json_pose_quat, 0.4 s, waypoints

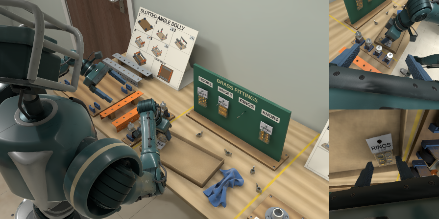R 498 80 41, 34 4 -94, -16 99 -1, 53. L 438 262 217, 31 -76 -58, -92 -38 0, 110. Base. Camera -187 -682 1058, 52 55 -65, 69 -72 -6
{"right": {"position": [0.498, 0.080, 0.041], "rotation": [0.172, -0.080, 0.982, 0.009], "gripper": 0.053}, "left": {"position": [0.438, 0.262, 0.217], "rotation": [0.256, 0.737, -0.494, 0.382], "gripper": 0.110}, "base": [0.000, 0.000, 0.000]}

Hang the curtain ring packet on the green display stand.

{"right": {"position": [0.498, 0.079, 0.020]}}
